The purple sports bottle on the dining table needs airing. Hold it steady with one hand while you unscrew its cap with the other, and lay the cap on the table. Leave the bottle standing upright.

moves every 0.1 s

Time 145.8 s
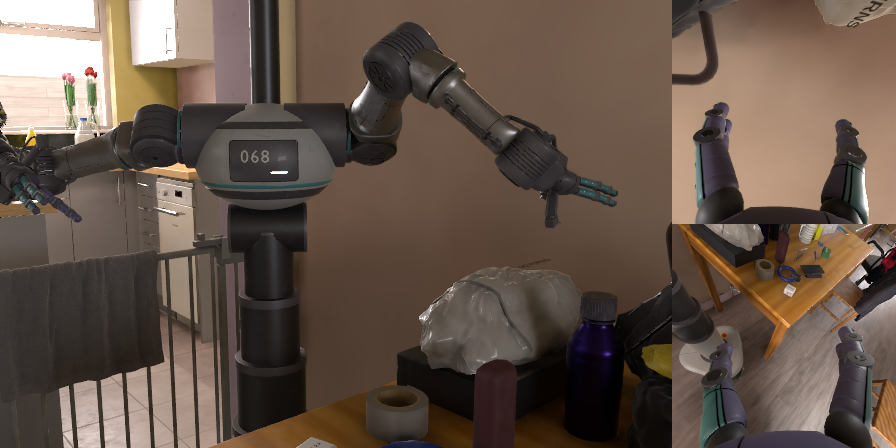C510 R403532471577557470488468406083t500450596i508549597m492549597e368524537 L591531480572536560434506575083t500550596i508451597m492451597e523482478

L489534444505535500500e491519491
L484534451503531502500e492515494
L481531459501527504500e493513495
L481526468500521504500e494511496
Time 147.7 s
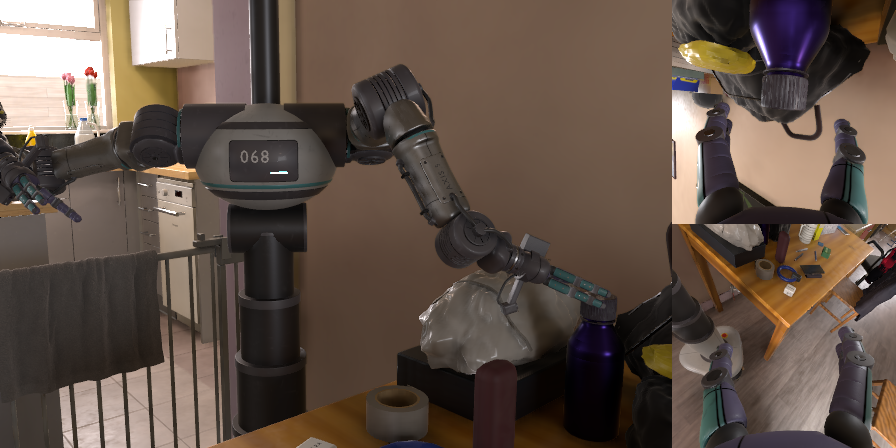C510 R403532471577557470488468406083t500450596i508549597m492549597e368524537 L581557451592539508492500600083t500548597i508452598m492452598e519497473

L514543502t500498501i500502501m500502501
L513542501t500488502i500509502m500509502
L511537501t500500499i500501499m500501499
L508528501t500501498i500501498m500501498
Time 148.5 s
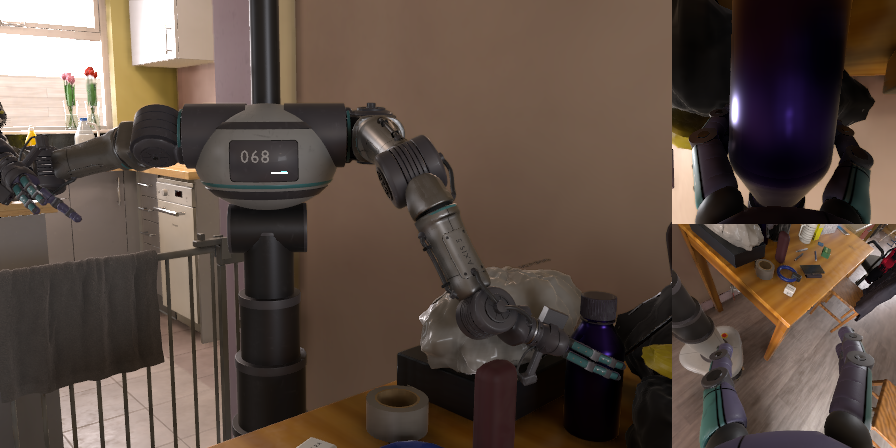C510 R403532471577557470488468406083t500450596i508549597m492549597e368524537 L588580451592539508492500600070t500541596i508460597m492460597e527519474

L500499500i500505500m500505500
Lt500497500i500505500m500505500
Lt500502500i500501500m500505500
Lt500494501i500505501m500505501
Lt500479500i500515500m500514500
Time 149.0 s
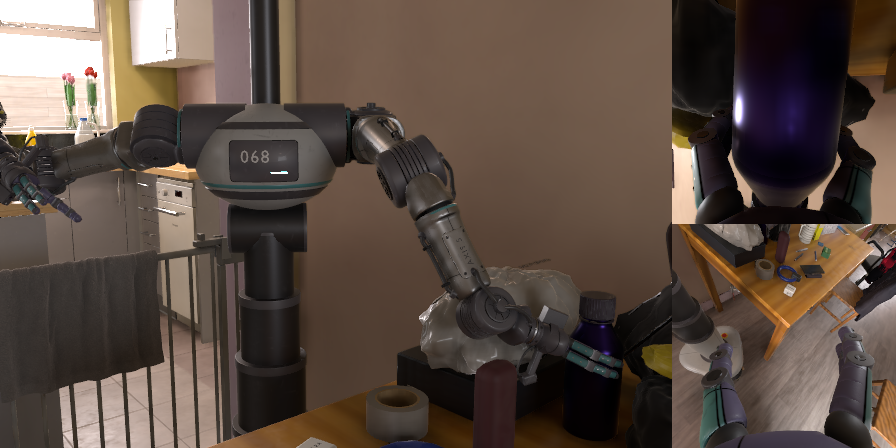C510 R403532471577557470488468406083t500450596i508549597m492549597e368524537 L588580451592539508492500600066t500541596i508463597m492464597e527519474

R501499500t500502500i500499500m500499500 L500498500t500466496i500524499m500523499
R508497497502502500500t500505500i500495500m500495500 L499492500t500466495i500526498m500525498
R517494493504504500500t500508500i500492500m500492500 L499484500t500467493i500529496m500528496
R526492490507506500500t500510500i500490500m500490500 L498476499t500468494e496475497
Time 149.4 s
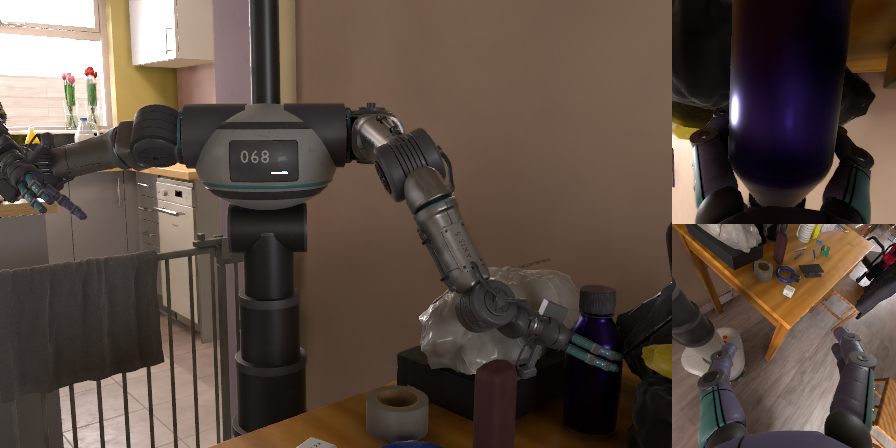C510 R406531470576558470485471406077t500455596i508544597m492544597e367522535 L588577451592539508492500600061t500536596i508463597m492464597e526516473

R533490487508508500500t500510500i500490500m500490500 L496470499499501500500e494468497
R540489484510510500500t500504501i500499500m500499500 L494465499499502500500
R545487481511512500500t500512501i500491501m500491501 L492462498499503500500
R547486480512513500500t500496499i500499499m500499499 L489463497499504499500
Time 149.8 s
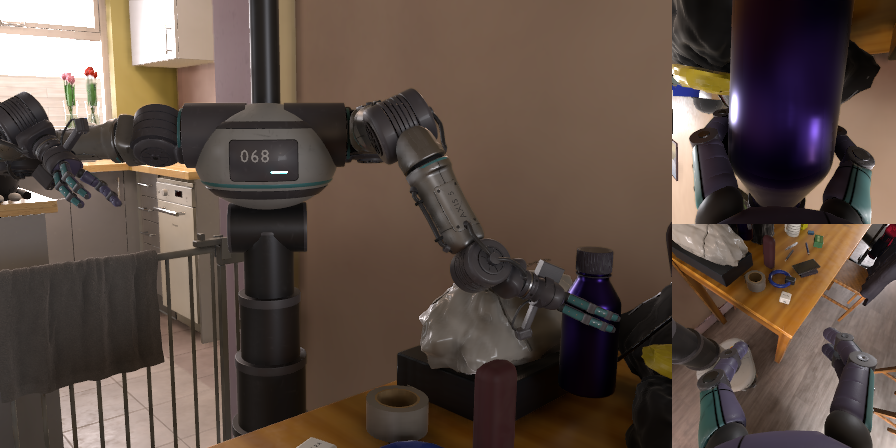C510 R423526462571562468471484405060t500465597i508536598m492536598e365511523 L585562451592539504495501600062t500536596i508463597m492464597e522501472

R548487480512514500500t500498498i500497499m500497499 L486464497499505498500
R548487480512514499500t500499498 L483467496499506498500
R547487480512514499500t500510500i500492500m500492500 L481470495498507498500
R546488481512515499500t500501500i500500501m500500501 L479474495498508497500e480478509
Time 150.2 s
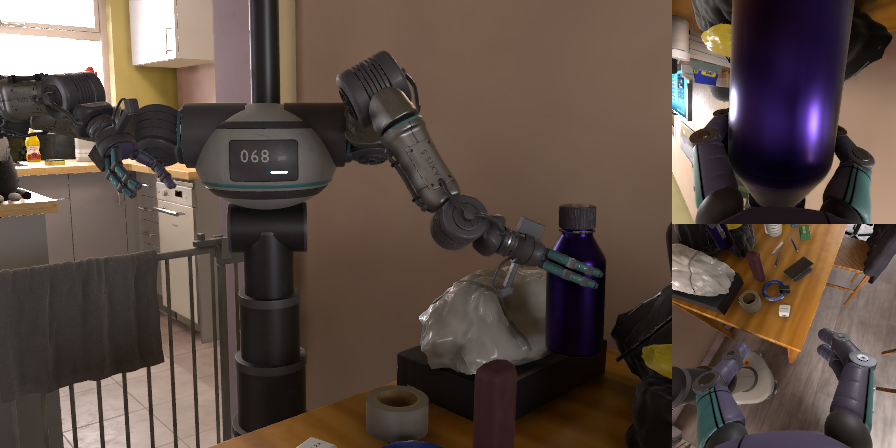C510 R443521453565568466453501412054t500467596i508532597m492532597e372493503 L578548449593537495504503600062t500536596i508463597m492464597e512490475

R544489481512516499500t500499500i500501500m500501500 L476477494498509497500e485478510
R543490482511516499500i500503500m500503500 L473481493497511497500e488480510
R542491482511515499500t500499500 L471484492497512496500e490482510
R541491482510515499500 L468487489497513495500e491487508
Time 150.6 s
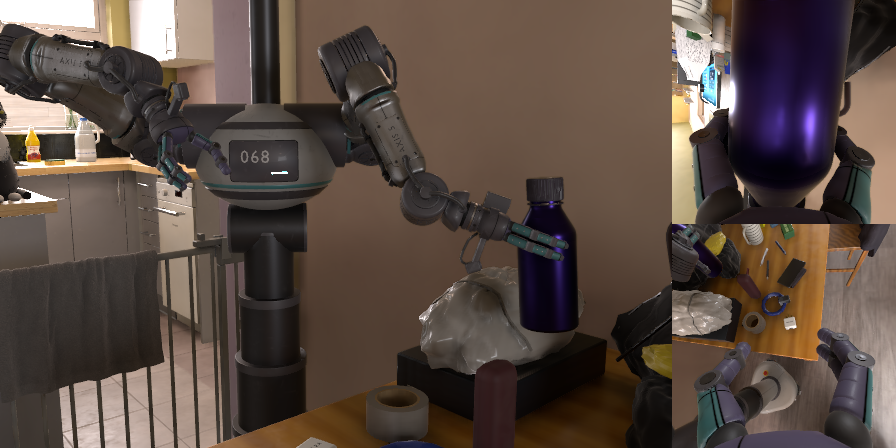C510 R461517445558573464434515426055t500466596i508533597m492533597e389478489 L567540446593531479520506598062t500536596i508463597m492464597e507481479

R540492482510516499500 L466489486496513494500e492491506
R538493482510516499500 L463492483496514493500e495495504
R537494483509516499500 L461494479495515492500e498500501
R535494484508516499500 L459495476495515491500e500505497
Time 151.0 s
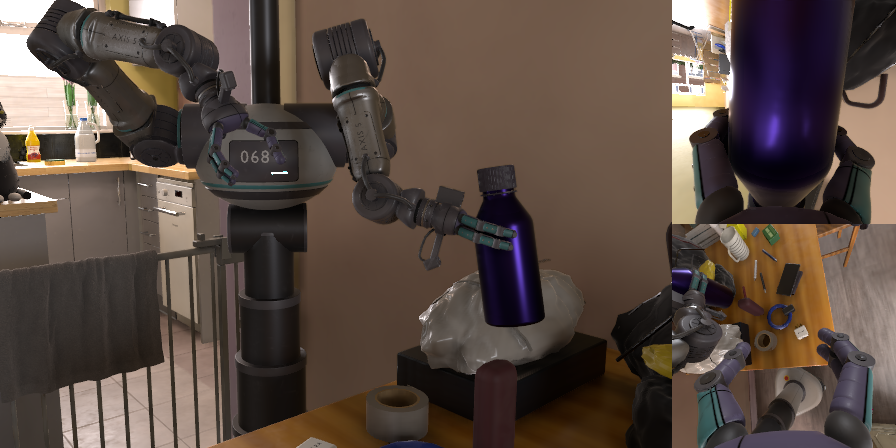C510 R478514437550578462419526447056t500466596i508533597m492533597e409472481 L551536438589520458540509591062t500536596i508463597m492464597e504478481

R533495485508516499500 L459497474495515490500e501511494
R530496486507515498500 L459499472495514489500e502517491
R527496487507514498500 L459500470495514489500e501521490
R524497488506513499500 L460501470495513488500e501526489
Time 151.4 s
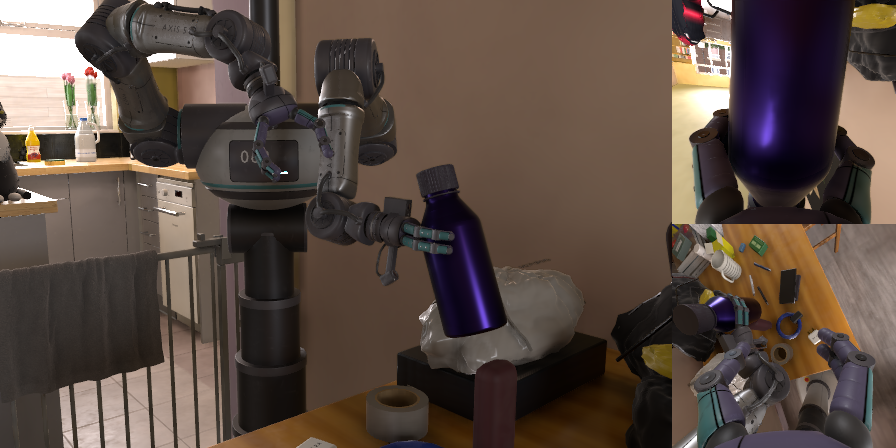C510 R491512430543581461411533469056t500466596i508533597m492533597e426473478 L533535426580503439560508579062t500536596i508463597m492464597e505485478

R522498489505512499500 L462503471496512488500e501528490
R518498491504511499500 L467503474496511490500e500529491
R515499493504509499500 L472503478497509491500e497525495
R510499494502506500500 L479502483498507492500e496520497
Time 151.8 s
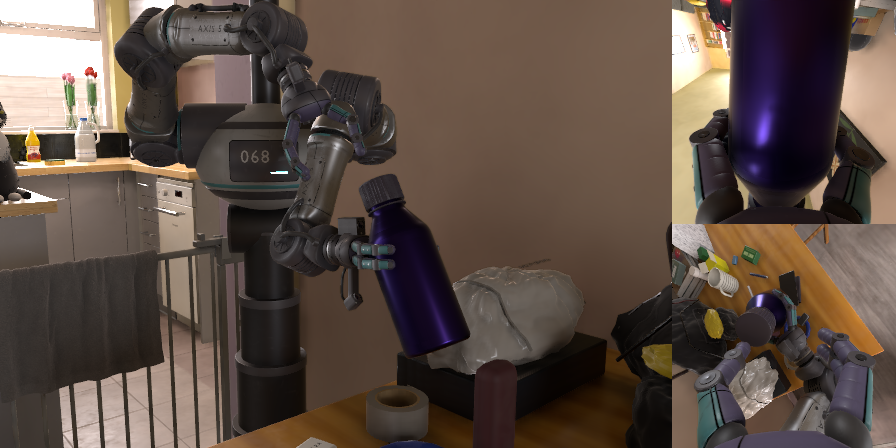C510 R499511426538583460408536487056t500466596i508533597m492533597e439477478 L518536414568487428573502569061t500536596i508463597m492464597e504497474

R507499496501504500500 L485501488499505494500e499516497
R504499498 L492500494
hold
hold
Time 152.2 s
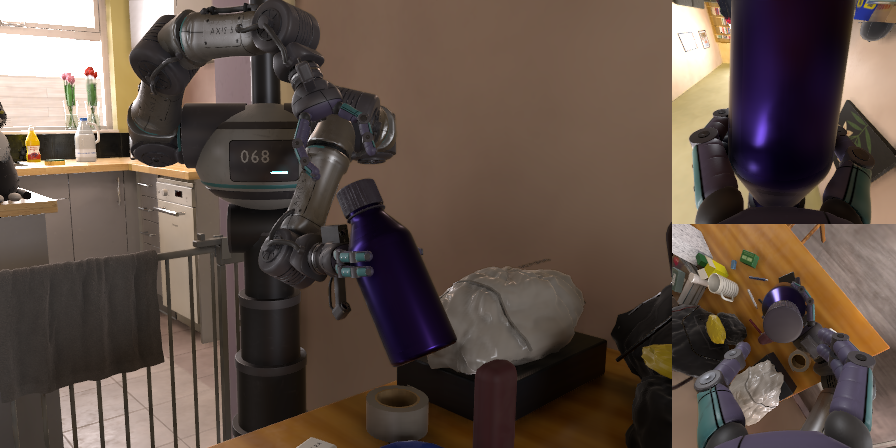C510 R501511425537584459407536490056t500466596i508533597m492533597e443479478 L514536411564483425576499565061t500536596i508463597m492464597e504501474

hold
R503507497501500500500 L500500500
R507514493t500503500i500499500m500499500
R509517491t500506500i500496500m500496500
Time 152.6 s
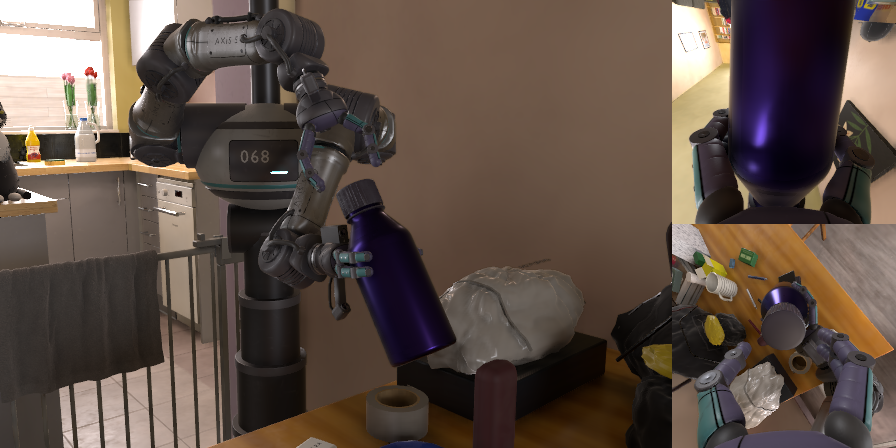C510 R503515423537584460407536491054t500467596i508532597m492532597e445482477 L514536411564483425576499565061t500536596i508463597m492464597e504501474

R509516491 L500499501499500500500
R507513493501500500500i500496500m500496500
R505510496i500495500m500495500
Rt500501500 L500500500
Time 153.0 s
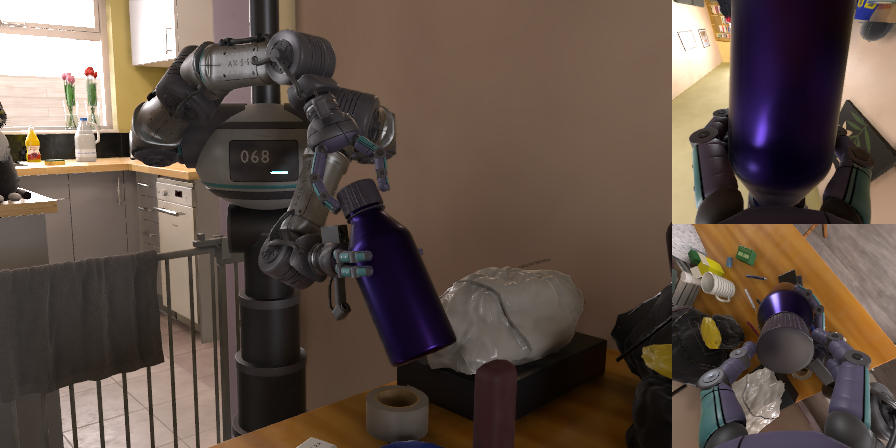C510 R506521420536585461407536491044t500472596i508527597m492527597e452489477 L514536411564483425576499565061t500536596i508463597m492464597e504501474

R500501500t500502500i500495500m500495500
Rt500505500i500495500m500495500
Ri500495500m500495500
Rt500501500i500500499m500495500
Rt500511498i500491498m500492498
Rt500523493i500482495m500483495
Rt500524492i500481495m500482495
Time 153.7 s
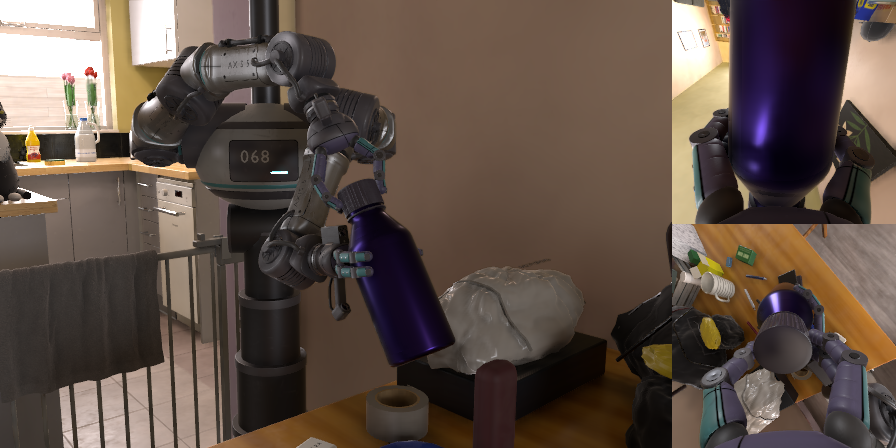C510 R506521420536585461407536491037t500475596i508524597m492522597e452489477 L514536411564483425576499565061t500536596i508463597m492464597e504501474

R500500500499499500500t500522493i500483496m500484496
R500500500496492503500t500522493i500481495m500482495
R500499500493484507500
R500499501488473512500t500524492i500480495m500481495
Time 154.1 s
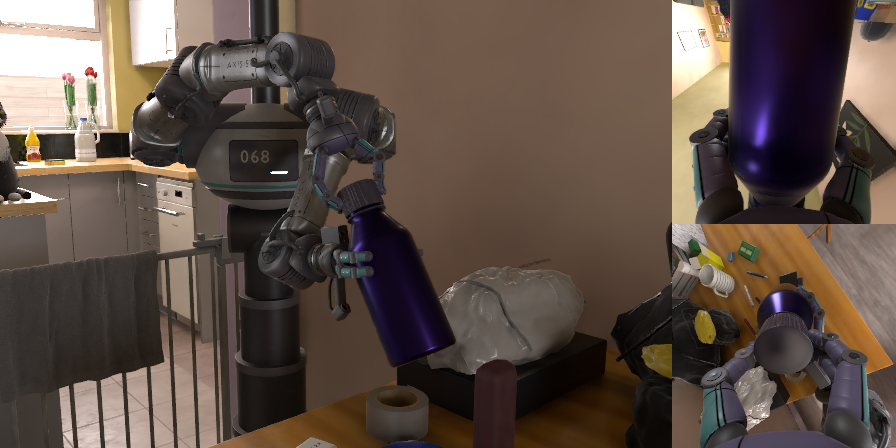C510 R506521420537584461407531478036t500476596i508524596m492522597e451489477 L514536411565483426575499566061t500536596i508463597m492464597e504501474

R500499501484464517500t500526490i500478494m500479493
R500499500481458519500t500529488i500475492m500477492
R500499500480455520500t500530486i500474491m500475491
R500499501480454521500t500530487
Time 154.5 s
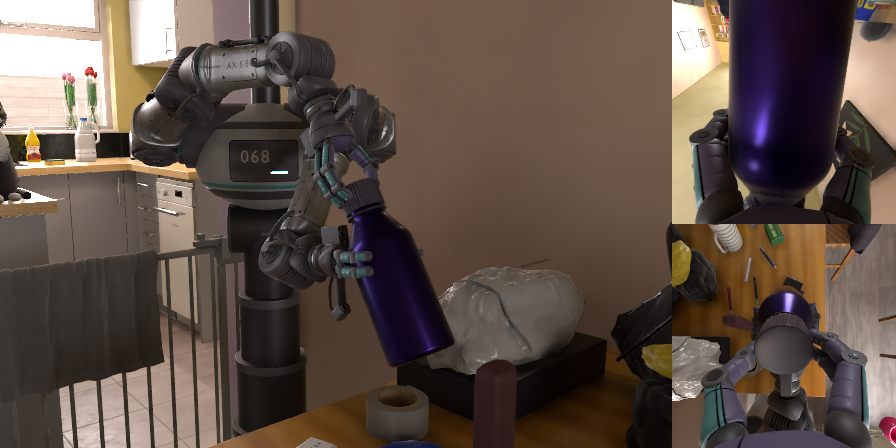C510 R506520420537584461433495426035t500476596i508524597m492522597e451489476 L514536411564483426576499565061t500536596i508463597m492464597e504501474

R500499501479454522500
R500500501479453522500
R500499501479453521500
R500499501480453521500e499504498
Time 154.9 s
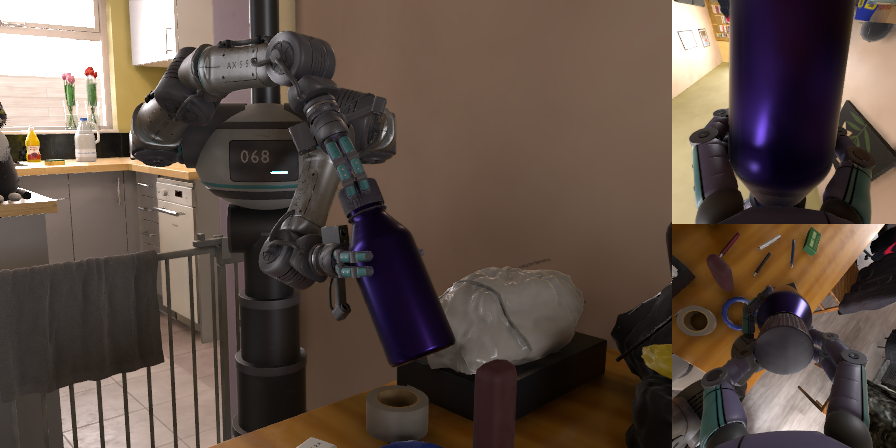C510 R505520420537584460501457410035t500476596i508524597m492522597e451489476 L514536411564483425576500565062t500536596i508463597m492464597e504501474

R500499501480453522500
R500499500479453522500
R501499501479453521500
R500499501479453521500
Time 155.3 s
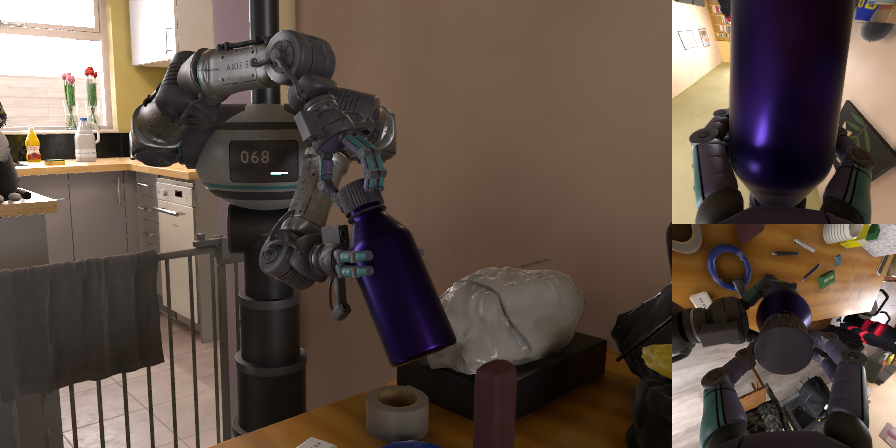C510 R505520420536584461569447451035t500476596i508523597m492522597e451491476 L514536411564483425576500565062t500537596i508463597m492464597e504501474

R500499501479453521500
R501499501480454521500
R501499501480454521500
R500499501479453521500
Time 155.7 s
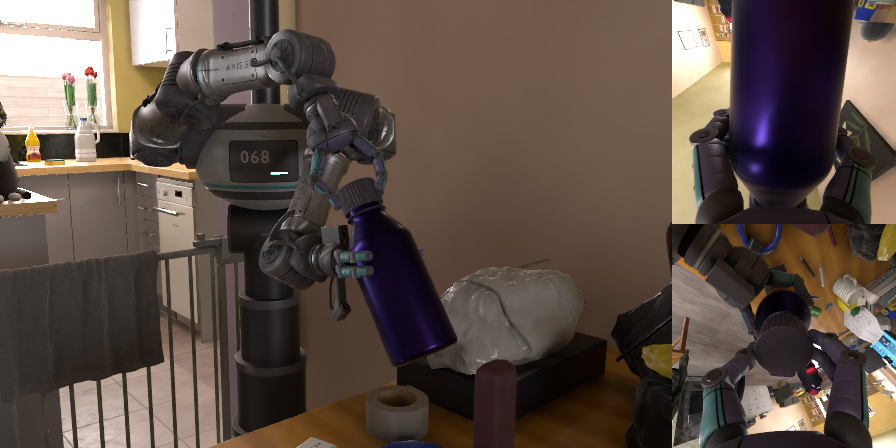C510 R505520420536584461593470523035t500476596i508523597m492522597e451491476 L514536411564482425576500565062t500537596i508463597m492464597e504501474

R500499501479453521500
R500499501479453521500
R501499501480453522500e500505499
R500499501480453522500
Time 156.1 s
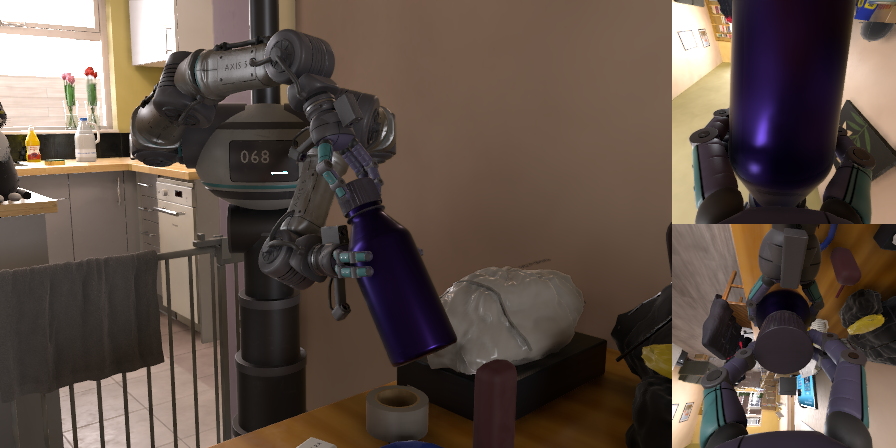C510 R505520420537584460565508576035t500476596i508523597m492522597e450491475 L514536411564483425576499565062t500537596i508463597m492464597e504501474

R500500500480453521500
R500500501479453521500
R500499501480455521500
R499499500483461518500
